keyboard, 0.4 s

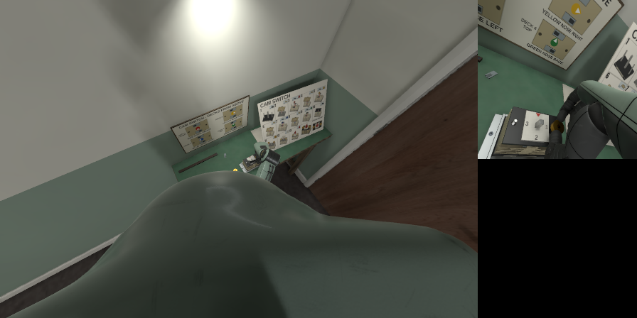R 114 894 469, 0 100 3, -10 -3 99, 8, tips 23 36 128, 24 74 130, 8 53 81, -13 49 73. Camera 965, 0 89 45, 100 0 0

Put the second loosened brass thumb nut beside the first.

> a1 w1 q28 x8 middle 0 0 -3 ring 0 1 -3
